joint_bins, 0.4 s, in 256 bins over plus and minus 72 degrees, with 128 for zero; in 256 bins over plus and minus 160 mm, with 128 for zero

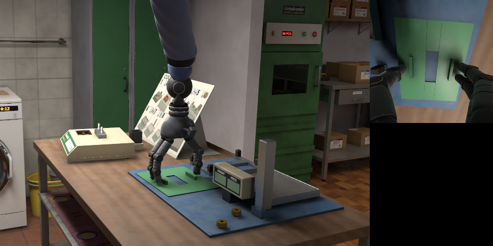R joints 92 36 -125 93 -57 0 -32, 776 -275 39, 0 0 -100, -100 4 0, 120, tips 0 -72 177, 15 71 178, -15 71 178. Torso joints 897. Base. Camera 44 -1461 493, 53 82 -21, 85 -53 3

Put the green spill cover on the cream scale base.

127 128 128 127 128 128 128 201 128 128 128 128 128 128 128 127 128 128 128 128 128
